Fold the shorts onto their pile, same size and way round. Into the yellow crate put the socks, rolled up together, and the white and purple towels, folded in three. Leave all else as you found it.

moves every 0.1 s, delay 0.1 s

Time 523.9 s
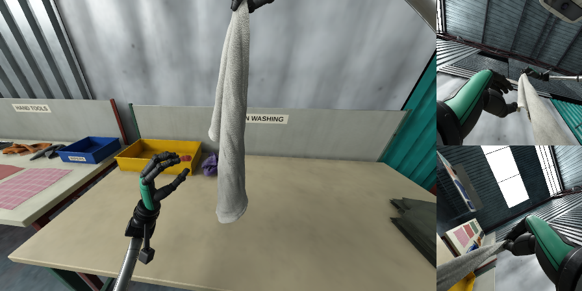C528 R514472338428558538431435469000t514539625i519551626m504550626r487547622l472549609e595516280 L478554325580457542538590519030t515476624i521431625m504431625r487430622l472428609e450612231 E506524

R498501496507491500500 L503503495e496500498
R497500497507491501500 L502503495501501499500e497500498
R497500497506491500500 L503502495501502498500
R497500497506491500500 L503503495501502498500
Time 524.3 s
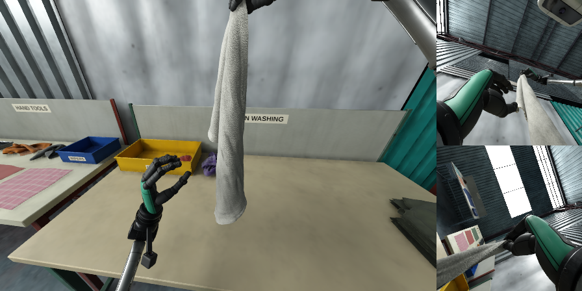C528 R513472337423554534436438454000t514539625i519551626m504550626r487547622l472549609e591518283 L480556323580455540540589520030t515476624i521431625m504431625r487430622l472428609e449612230 E506524

R498500497507491500500 L503503496501501498500
R498501497507491500500e483502508 L503502496501501499500e499500499
R498500497507491500500 L503502496501501498500e496500499
R496501498507491500500 L502503495501501498500
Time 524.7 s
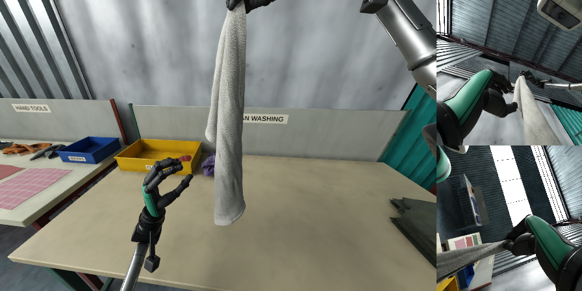C528 R512472336419551529443443440000t514539625i519551626m504550626r487547622l472549609e585518285 L481557321579453538543588520030t515476624i521431625m504431625r487430622l472428609e450612229 E506524

R496501498507491500500 L502503495501501498500
R497501497506492500500 L503502496501501499500
R499500497505493500500 L503502496501501499500
R499500498504494500500 L502502497501501499500e498500499
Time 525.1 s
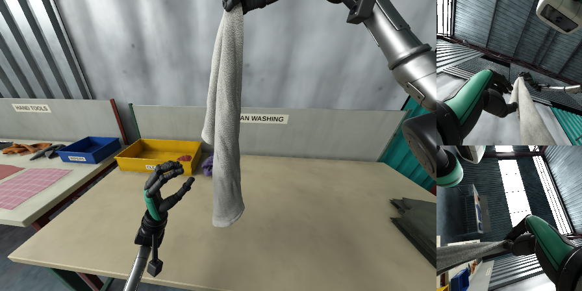C528 R510473335416548524451449429000t514539625i519551626m504550626r487547622l472549609e579517287 L482558319579450536545587521030t515476624i521431625m504431625r487430622l472428609e450612228 E506524

R499500499503495500500 L501501498e494500500
R499499499 L501500499
hold
hold
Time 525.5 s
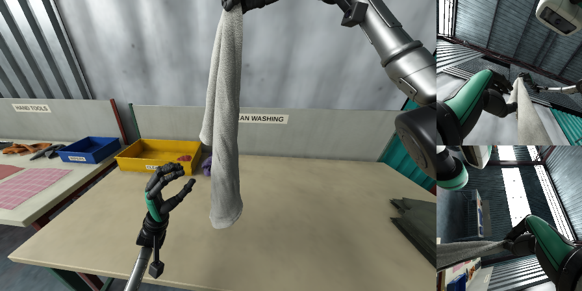C528 R510473334415548520455452425000t514539625i519551626m504550626r487547622l472549609e576515287 L483558318578449536546586521030t515476624i521431625m504431625r487430622l472428609e449612228 E506524

R500500500
R500500500
R500500500501500500500
L499500500
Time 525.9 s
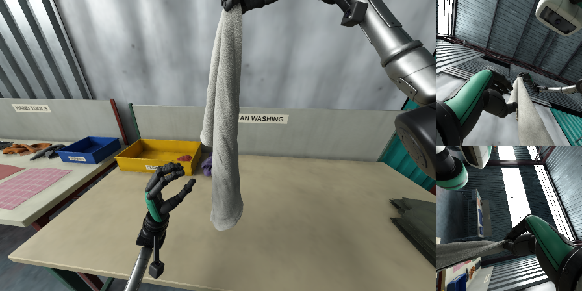C528 R510473334415548521455452425000t514539625i519551626m504550626r487547622l472549609e576515287 L483558318578449536546586521030t515476624i521431625m504431625r487430622l472428609e449612228 E506524

hold
hold
hold
hold
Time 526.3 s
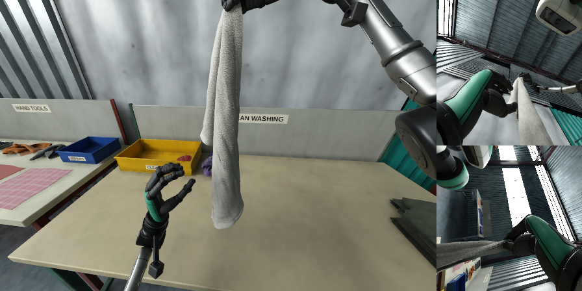C528 R510473334415548521455452424000t514539625i519551626m504550626r487547622l472549609e576515287 L482558318578449536546586521030t515476624i521431625m504431625r487430622l472428609e449612228 E506524

hold
hold
hold
hold
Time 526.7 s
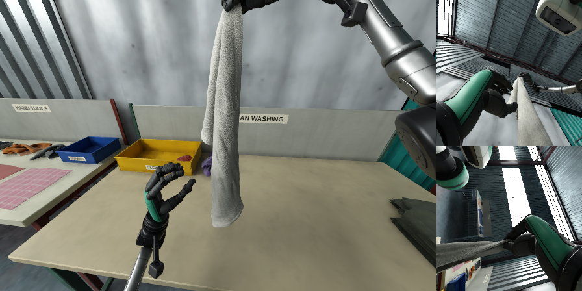C528 R510473334415548521455452424000t514539625i519551626m504550626r487547622l472549609e576515287 L482558318578449536546586521030t515476624i521431625m504431625r487430622l472428609e449612228 E506524

hold
hold
hold
hold
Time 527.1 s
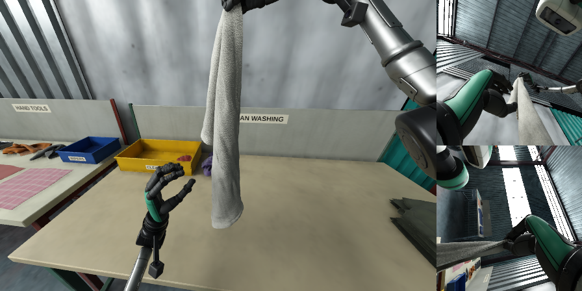C528 R510473334415548521455452424000t514539625i519551626m504550626r487547622l472549609e576515287 L482558318578449536546586521030t515476624i521431625m504431625r487430622l472428609e449612228 E506524

hold
R499499499 L497500502500502499500
R498499499 L494500503500505499500
R497499499 L491500505500507499500
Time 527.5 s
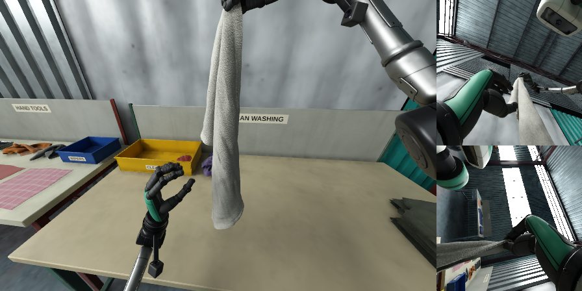C528 R510473334415548521455452424000t514539625i519551626m504550626r487547622l472549609e576515287 L482558319579449534547586520030t515476624i521431625m504431625r487430622l472428609e449612229 E506524

R496499500 L489499507501509498500
R496499499 L487499508501511497500
R496499499 L486500509500513498500
R496499499 L486500509500513498500e498498519
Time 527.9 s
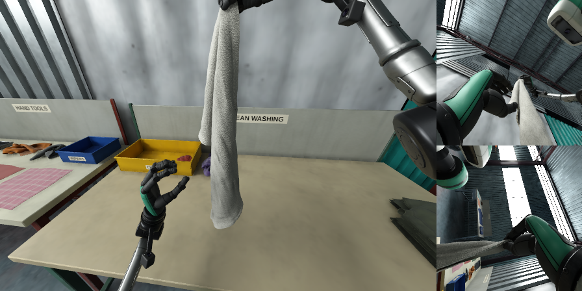C528 R508472334415548521455452424000t514539625i519551626m504550626r487547622l472549609e576515287 L477558321581446523552584514030t515476624i521431625m504431625r487430622l472428609e446612234 E506524

R496499499 L487499509500513497500e504498519
R496499498 L489499509501512497500e507498519
R496499498 L490499509501512498500e505497519
R495499498 L491499509500512498500e506496519
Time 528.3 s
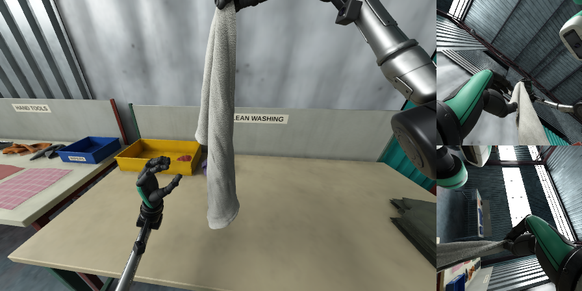C528 R507472334415548521455452424000t514539625i519551626m504550626r487547622l472549609e575515288 L472558324582443508557582505030t515476624i521431625m504431625r487430622l472428609e446611242 E506524

R495499499 L492498509500513497500e506496518
R495499499 L494499508500513497500e507496518
R495499499 L496499508500513497500e507495518
R495498498 L498499509500513498500e507494517
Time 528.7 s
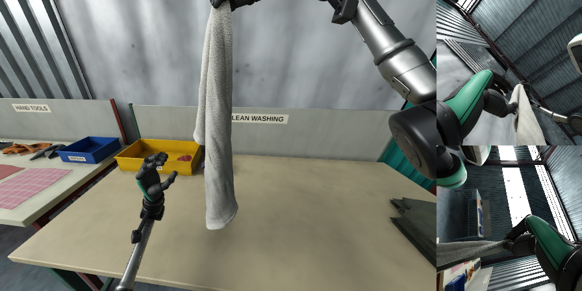C528 R505472333415548521455452425000t514539625i519551626m504550626r487547622l472549609e574515288 L469557327579440493560580494030t515476624i521431625m504431625r487430622l472428609e449610250 E506524

R495499498 L500498508500512498500e507494516
R495499498 L501498508500512498500e507495515
R494499499 L502498508499513498500e507495514
R494498499 L502499508499513498500e506494513
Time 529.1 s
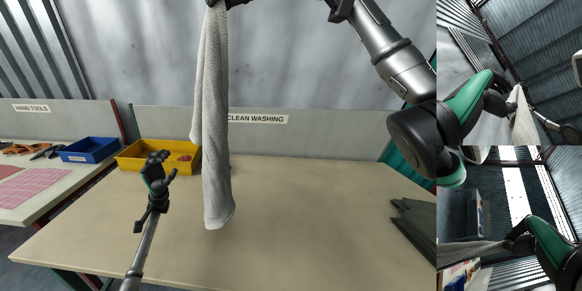C528 R503472333415548521455452424000t514539625i519551626m504550626r487547622l472549609e574515288 L468557330575437479561578483030t515476624i521431625m504431625r487430622l472428609e451607257 E506524

R495498499 L502498508499513498500e507494513
R495498498 L502497508499512499500e507493513
R495499498 L502498508499512499500e507494512
R495498498 L502497508499513498500e507493512
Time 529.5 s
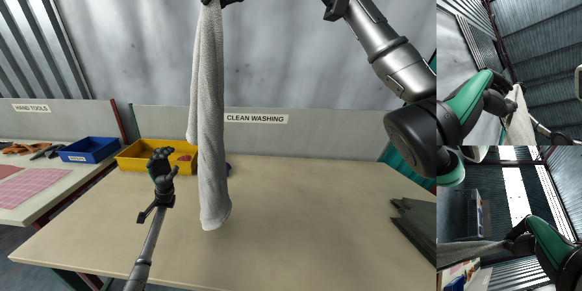C528 R500471332415548521455452425000t514539625i519551626m504550626r487547622l472549609e573514288 L469556333568435467558576471030t515476624i521431625m504431625r487430622l472428609e454605262 E506524

R494499498 L502498508499513498500e507493511
R494498498 L502497508499513498500e507492511
R494499498 L502497508499512499500e507493510
R494499498 L503497508499512499500e507493510
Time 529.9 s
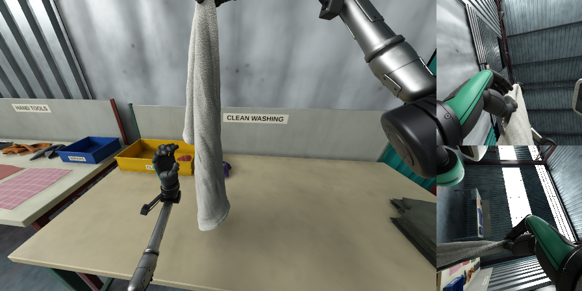C528 R498471332415548521455452425000t514539625i519551626m504550626r487547622l472549609e572514288 L469555336559432456554574460030t515476624i521431625m504431625r487430622l472428609e457602267 E506524

R494499498 L504497508498512498500e507493510
R494498498 L504497507499512498500e507492509
R495498498 L503497506499511499500e506493508
R496499498 L502498505499508499500
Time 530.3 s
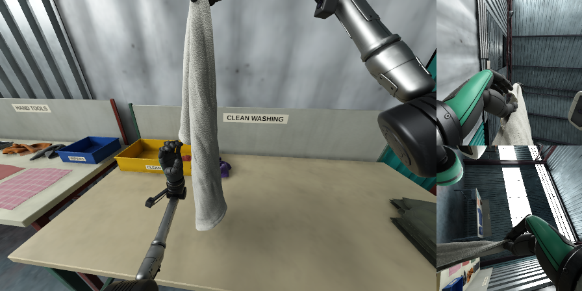C528 R495470331415548521455452424000t514539625i519551626m504550626r487547622l472549609e571514288 L470554339549430448548572450030t515476624i521431625m504431625r487430622l472428609e460599271 E506524

L502498504499506499500
R499499499
hold
hold
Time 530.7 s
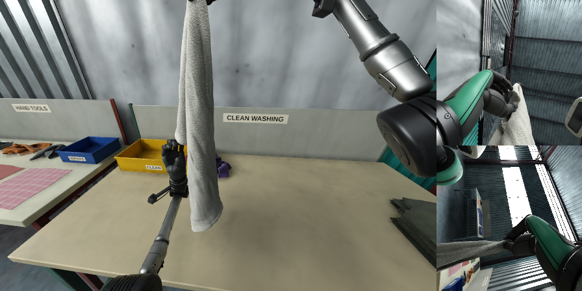C528 R495470331415548521455452425000t514539625i519551626m504550626r487547622l472549609e570514288 L471553340545429445545571446030t515476624i521431625m504431625r487430622l472428609e461597273 E506524

hold
R500500500
hold
hold
